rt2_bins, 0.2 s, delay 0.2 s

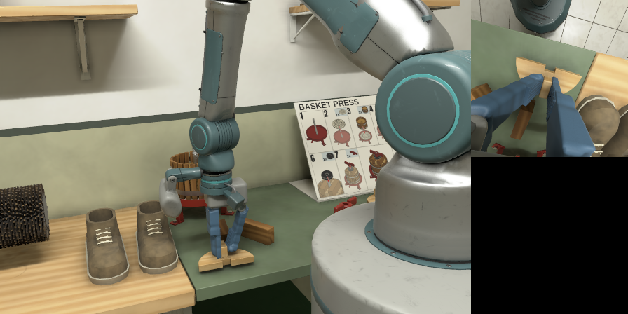R 424 200 34, -1 1 -100, 0 100 1, 13. Base. Camera -412 389 470, 93 -26 -26, -28 -96 -4

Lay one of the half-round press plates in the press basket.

0 143 129 163 128 128 128 254 128 128 128
